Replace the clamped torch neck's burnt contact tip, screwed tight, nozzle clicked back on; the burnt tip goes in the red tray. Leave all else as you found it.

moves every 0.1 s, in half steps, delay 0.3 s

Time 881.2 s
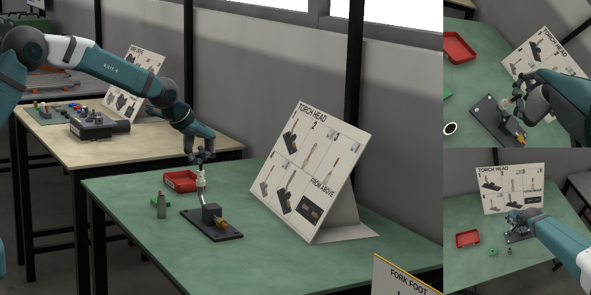C515 R488634708500600500583500555000t510543604i527556608m507545569e397550643

Rt508495500i493506500
Rt511496500i490504500
Rt509498500
Rt504502499i496496499
Rt502507498i500492498
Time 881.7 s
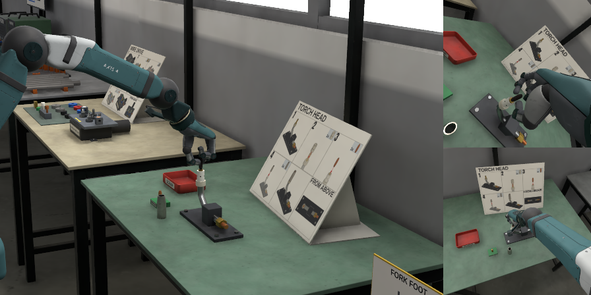C515 R488634708500600500583500555002t513536604i524563608m507545569e397550643

Rt500510497i501489497
Rt499508498
hold
Rt499507497i502491496
Ri502491495
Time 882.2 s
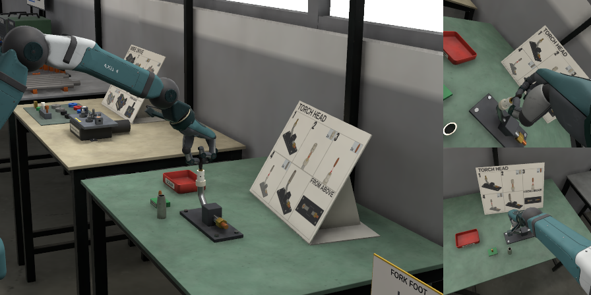C515 R488634708500600500583500555000t519539604i518560608m507545569e397550643

Rt499507496
Rt499507496i503491495
Rt499507496
hold
hold
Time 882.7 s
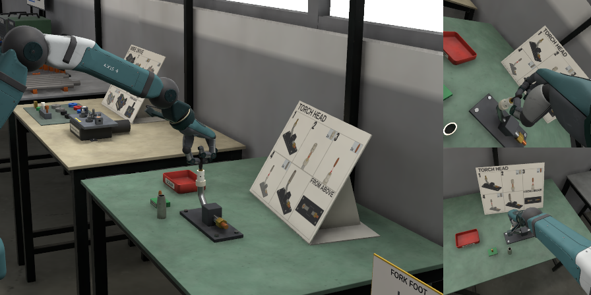C515 R488634708500600500583500555000t517540604i519560608m507545569e397550643

Rt498498500i500499499
Rt498496500i502502499
Rt498495500i502503499
Rt500497500i500503500
Rt503498500i497503500
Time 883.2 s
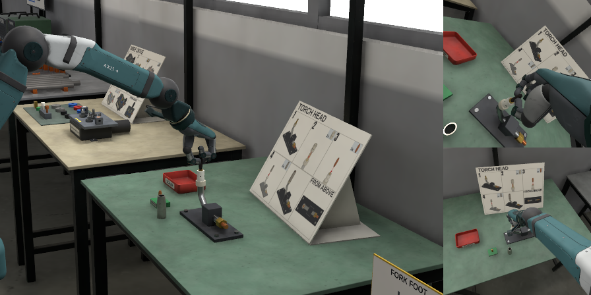C515 R488634708500600500583500555000t513540604i522560608m507545569e397550643

Rt506498500i495502500
Rt506499500i495501500
Rt503501500i497498500
Rt501506499i500493499
Rt500510497i501489497
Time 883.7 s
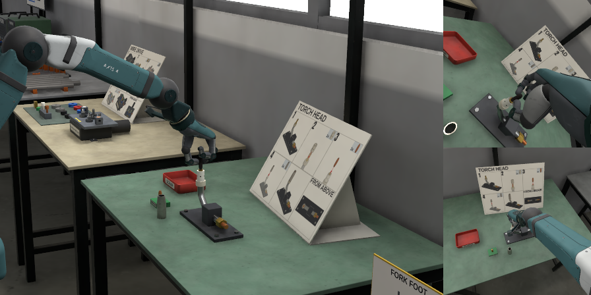C515 R488634708500600500583500555004t517535604i520564607m507545569e397550643

Rt499509498i502490497
hold
hold
Rt500506497
hold
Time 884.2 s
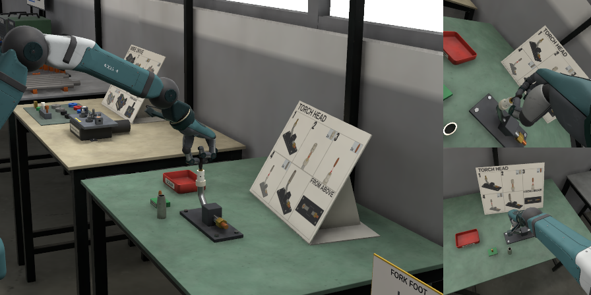C515 R488634708500600500583500555000t518539604i518560608m507545569e397550643

hold
hold
Rt500506497
hold
Rt501506497
Rt501502498i500496497
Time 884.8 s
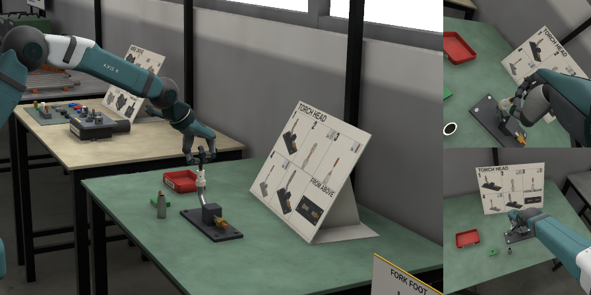C515 R488634708500600500583500555000t517540604i519560608m507545569e397550643

Rt501497499i500501498
Rt500495500i500504499
hold
hold
Rt501499500
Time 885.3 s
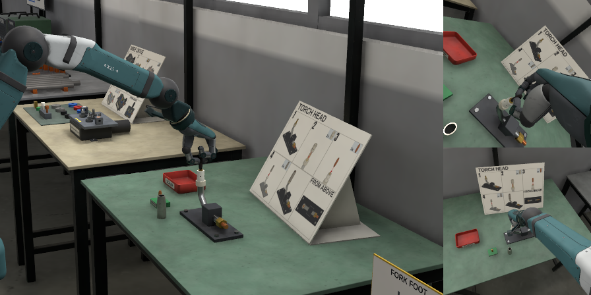C515 R488634708500600500583500555000t517539604i519560608m507545569e397550643

Ri499500500
Rt500499500i500499500
Rt499497502i499499500m500499504
Rm500499505
Rt500496502i499501500
R502498502
R505498503
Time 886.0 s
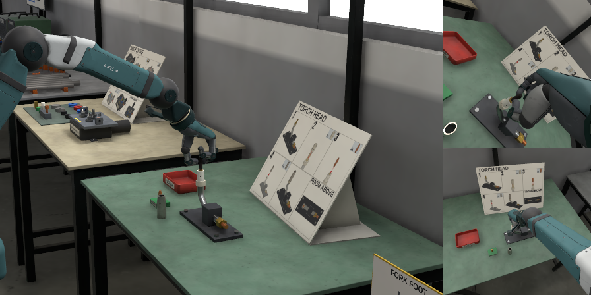C515 R488634708500600500583500555005t518534604i518563607m507544570e397550643

R505498503
hold
hold
R500500500t500502500i500498500
Rt500505500i500495500
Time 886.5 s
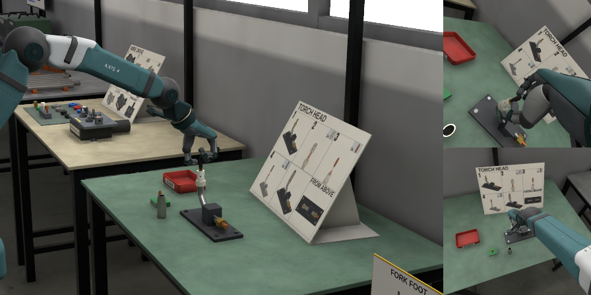C515 R489634708500600500583500555009t518530606i518564607m507544574e397551644

hold
Ri501495500
Ri501495500
Rt500501500i501495500
Rt500498500i500500499
Rt501500498i500499498m500500499
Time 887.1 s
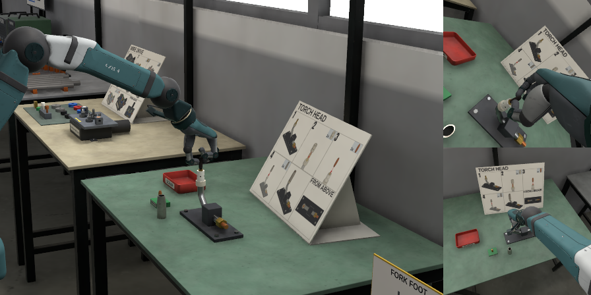C515 R489634709500600500583500555002t518535606i518559608m507544574e397551644

Rt501503498i500498498m500500497
R500498500
R500494500i500497500m500500497
R500488500t500503499m500500497
R500484500i501496499m500500497
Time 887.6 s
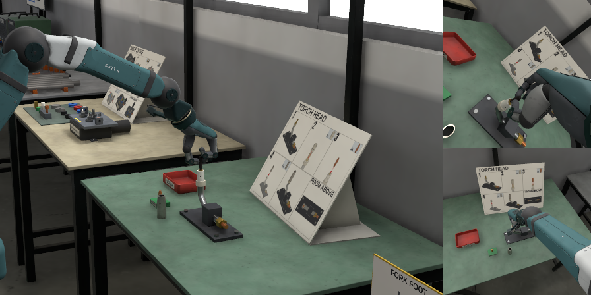C515 R489634709500600500583500555001t518534606i519557607m507544573e397551644

R500484500t500504498m500500497
R500486500i501496498m500500497
R500490500t500504499m500500497
R500494500m500500497
hold
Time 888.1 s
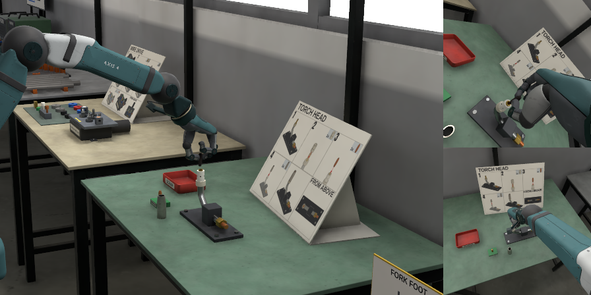C515 R489631709500600500583500555000t518535606i519556608m507544568e397550643

Rm500501498
hold
hold
R496498513500498500500
R494496530500494500500
R489502555500492500500
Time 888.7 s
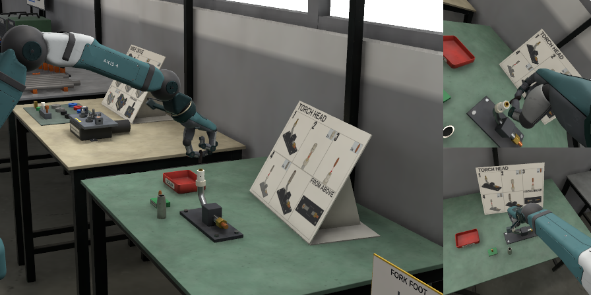C515 R489629709500600500583500555000t518535606i519556608m507545563e396550643

R485510577502488500500
R482518591502486498500
R477524600504486497500
R476528603504486499500
R478530602504486499500
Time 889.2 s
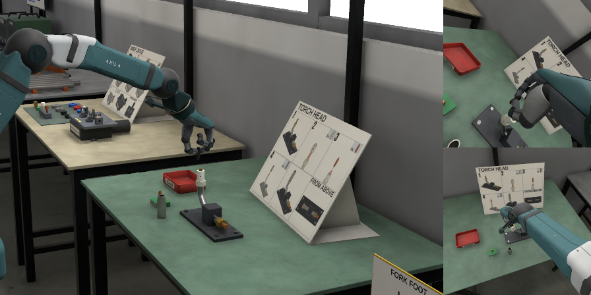C515 R487630719500600500580500560000t518535606i519556608m507545563e398553648

R478534602504488499500
R476538603504488499500
R477542598504488497500
R480544594504490497500
R482544583504492499500
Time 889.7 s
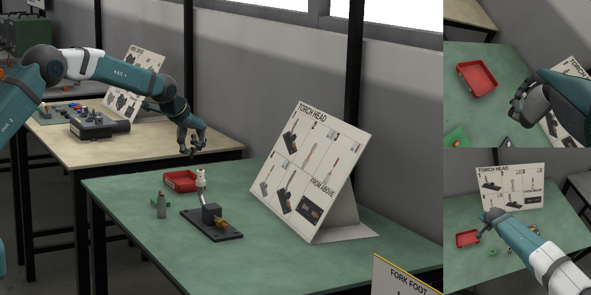C515 R481638747501600502572498570000t518535606i519556608m507545563e402564662

R484544571504494499500
R488544551504494499500
R491540536
R494532522502498500500
R496524511
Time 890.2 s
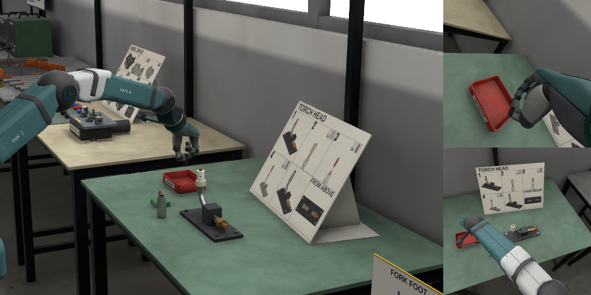C515 R476649770501600504565496576000t518535606i519556608m507545563e405581676

hold
R500502500
hold
R500500500
hold
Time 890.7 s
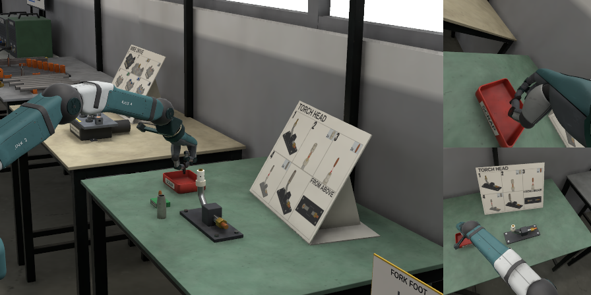C515 R475657775501600505563495577000t518535606i519556608m507545563e406587680

R500508500
R500516502
R502526502
R502530502
R500528502
R500522502
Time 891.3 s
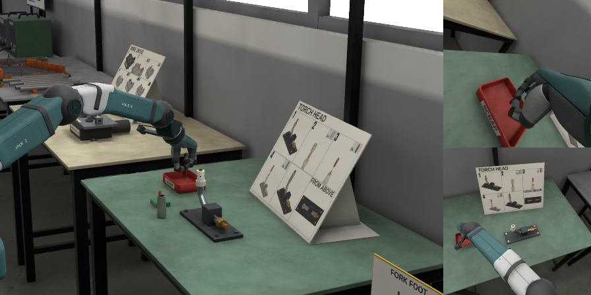C515 R475660776501600506563495577000t518535606i519556608m507545563e406588680

R500516500
R500510498
hold
R500500500
hold
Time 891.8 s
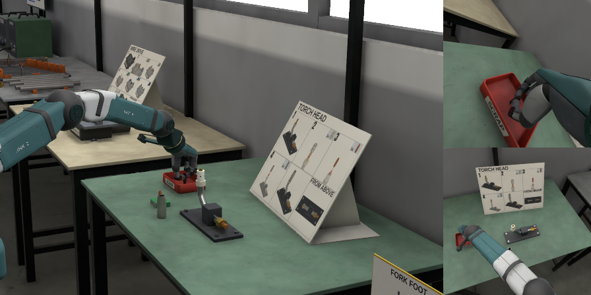C515 R475666776501600506563495577000t518535606i519556608m507545563e407592681

hold
Rt501503499
Rt500501500i500499500
Rt500499500i500501500
Rt500497500i500503500
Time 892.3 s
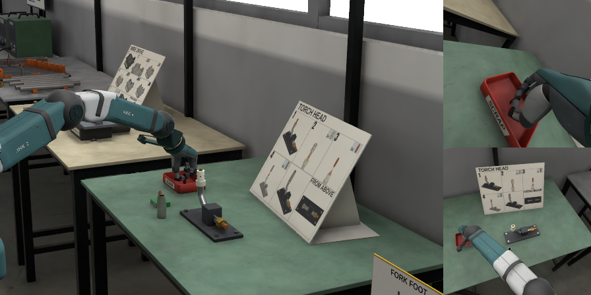C515 R475666776501600506563495577000t518535606i519556608m507545563e407592681

Rt500496500i500504499
Ri500503500
Rt500499500i499503500m500499504
Rm500500506
R500498500m500500506
R500486500m499500506
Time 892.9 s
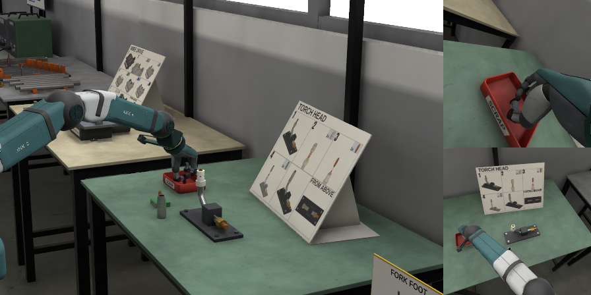C515 R475666776501600506563495577006t518531606i519560607m507545563e407592681

R499470496m499499505
R494454481
R486450460498500500500m500500502
R476460431496502501500
R467476409496504501500
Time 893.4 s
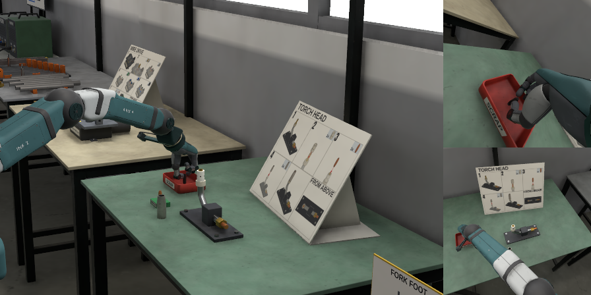C515 R475664776502600506563495577006t518532606i518562608m506544571e407590680

R465488399496504501500
R465496399495504503500
R469502408495504503500
R474504420495504503500
R479508435
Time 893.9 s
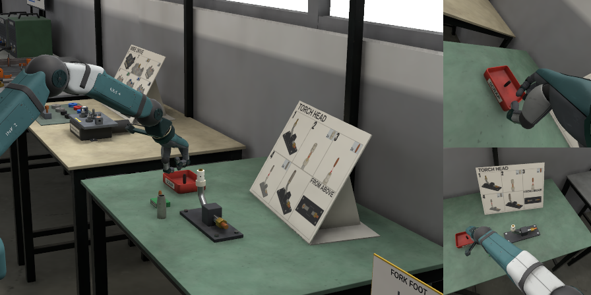C515 R468654757502600504565496576006t518532606i518562608m506544574e400567668

R483510448496502501500
R489512464
R494512479498502502500
R498508490
hold
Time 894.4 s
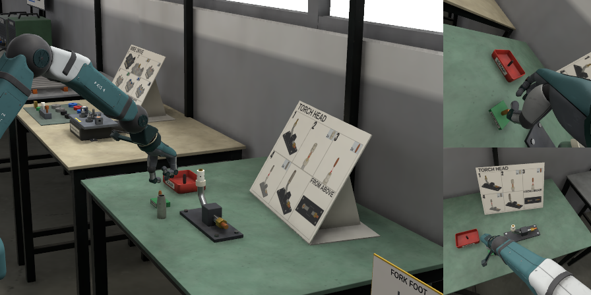C515 R461656737501600501567499574006t518532606i518562608m506544574e394556657

hold
hold
R500510500t500497500i500503500
R500520500
R500528500
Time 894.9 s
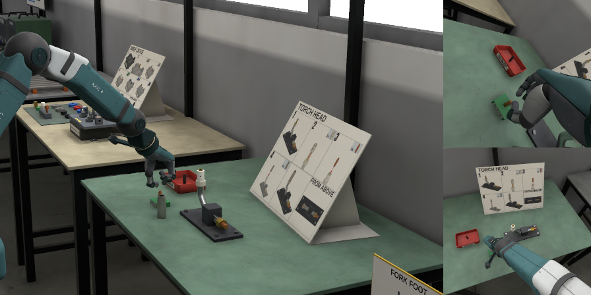C515 R460657734500600500568500573006t518532606i518562608m506544574e394555657

R500532500
R500528500
R500518500
hold
hold
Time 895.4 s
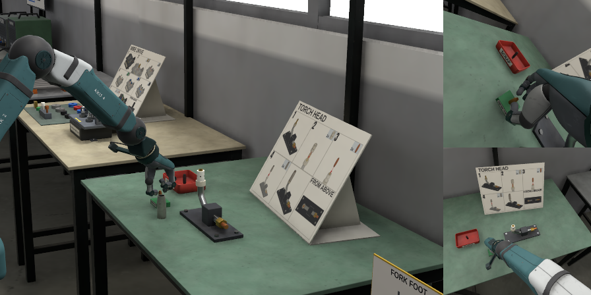C515 R460664734500600500568500573011t518529606i518565608m506544574e396557658

hold
Rt500505500i500495500
hold
Ri500495500
Ri501495500
Rt500501500i501495500
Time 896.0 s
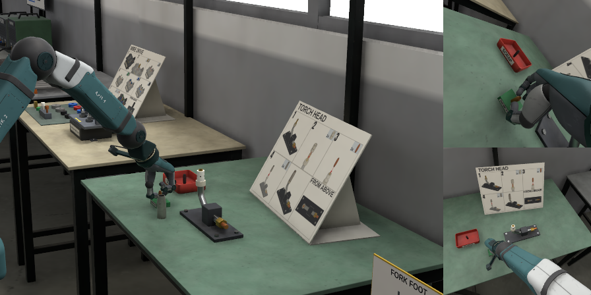C515 R460665734500600500568500573007t518531606i518563608m506544574e397558659

Rt500502500i501495500
Rt500503500i500497500
Rt500500499i500499499
Rt500502498i500497497m500500497
Ri501496497
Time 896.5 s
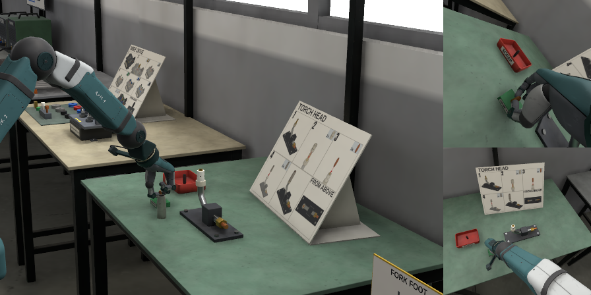C515 R460665734500600500568500573001t518534606i519556609m506544574e397558659

R502498500t501504498i501496498m500500497
R502492500m500500497
R500484500i500495498m500500497
R498476500t500503499m500500497
R500474500m500500497
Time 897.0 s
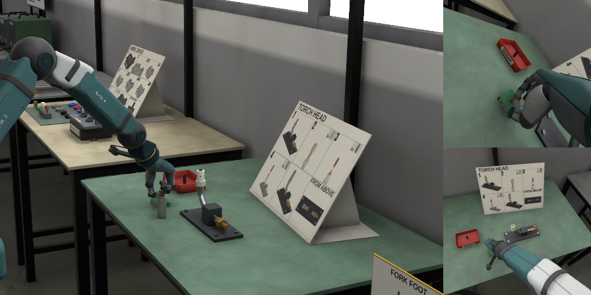C515 R460665734500600500568500573000t518535605i519556608m506544571e397558659

R500476500
R500482498m500500497
R500488500
R500492500m500500497
hold
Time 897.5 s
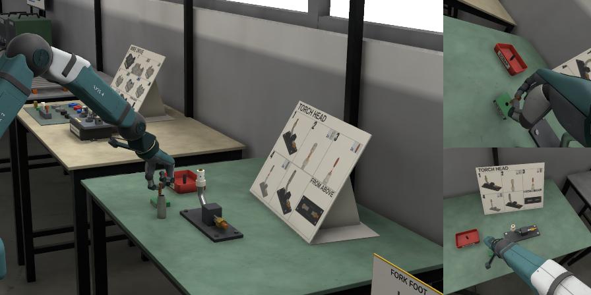C515 R460660734500600500568500573000t518535606i519555608m506544566e395556657

hold
hold
R504488497
R507472494500502500500
R519454484502504500500
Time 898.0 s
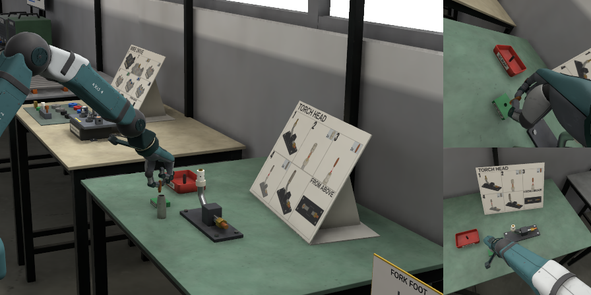C515 R460658734500600500568500573000t518535606i519555608m506544563e394555657

R533442471502508498500
R547436458502512498500
R559436449502514498500
R564442444502516498500
R566446442502516498500
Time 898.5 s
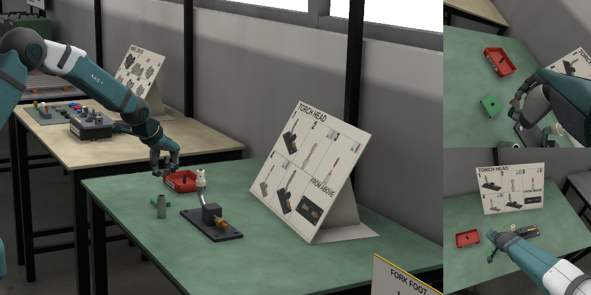C515 R465647729501600501571499570000t518535606i519555608m506544563e393552653

R562456445502514498500
R555466450502514498500
R547476458502512498500
R538484466502508498500
R526496476502506498500
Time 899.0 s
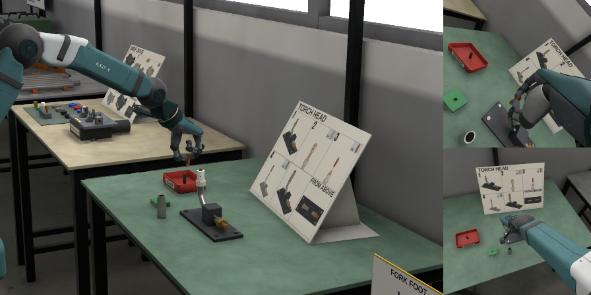C515 R480634717503600503579496561000t518535606i519555608m506544563e393549645

R514504487
R505506495
hold
R502500498
hold
